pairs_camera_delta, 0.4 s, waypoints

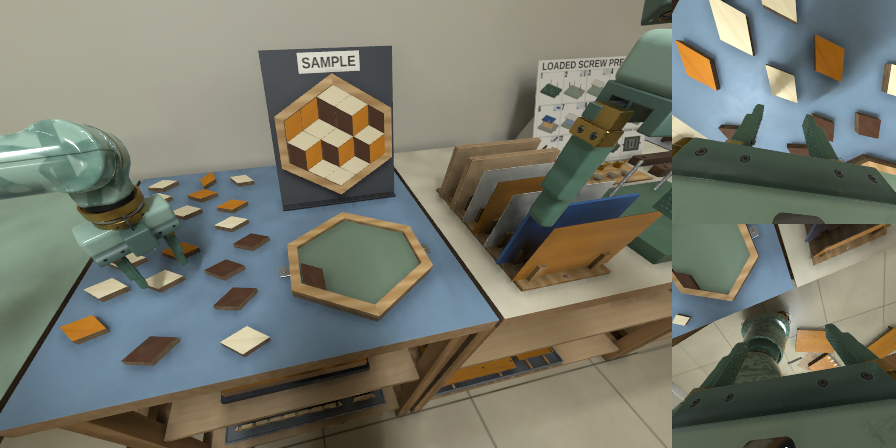R 239 -15 222, 0 73 68, 100 -5 5, 110. L -299 77 442, 0 74 68, 67 -50 55, 55. Base. Camera 420, 0 -73 -68

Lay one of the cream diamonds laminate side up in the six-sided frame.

R: position x=+0 y=+0 z=+0 rotation rx=+0.0 ry=+0.0 rz=+0.0 | L: position x=-113 y=+13 z=+4 rotation rx=-0.1 ry=-12.2 rz=-10.9 | base forward=+0 left=+0 turn_left=+0.0
